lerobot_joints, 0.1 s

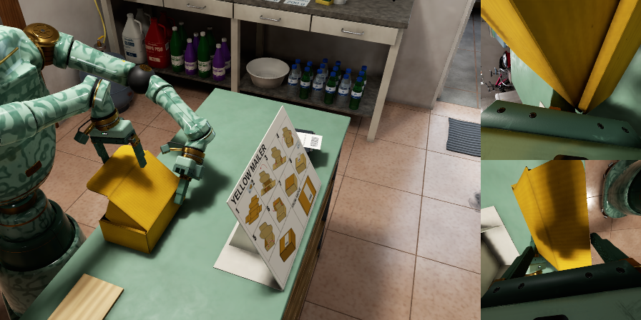R joints 112 4 -103 91 121 -91 19, 463 49 188, 20 1 -98, -98 -8 -20, 110. L joints 72 26 -75 55 139 -71 32, 600 88 56, 4 -77 -64, -3 64 -77, 0. Torso joints 346. Base. Camera 1102 -639 950, -30 70 -65, 92 40 1
{"right_j1.pos": 112.3, "right_j2.pos": 3.6, "right_j3.pos": -103.1, "right_j4.pos": 91.1, "right_j5.pos": 121.1, "right_j6.pos": -91.0, "right_j7.pos": 19.3, "right_grip.pos": 100, "left_j1.pos": 71.7, "left_j2.pos": 26.2, "left_j3.pos": -75.2, "left_j4.pos": 55.1, "left_j5.pos": 138.9, "left_j6.pos": -71.1, "left_j7.pos": 32.0, "left_grip.pos": 0, "t1.pos": 345.8, "forward.pos": 0.0, "left.pos": 0.0, "turn_left.pos": 0.0}

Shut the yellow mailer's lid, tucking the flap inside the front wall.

{"right_j1.pos": 113.1, "right_j2.pos": 3.7, "right_j3.pos": -102.8, "right_j4.pos": 91.6, "right_j5.pos": 122.4, "right_j6.pos": -91.7, "right_j7.pos": 19.4, "right_grip.pos": 100, "left_j1.pos": 71.5, "left_j2.pos": 26.9, "left_j3.pos": -75.3, "left_j4.pos": 56.4, "left_j5.pos": 138.3, "left_j6.pos": -69.9, "left_j7.pos": 32.6, "left_grip.pos": 0, "t1.pos": 345.8, "forward.pos": -0.1, "left.pos": 0.0, "turn_left.pos": 0.0}
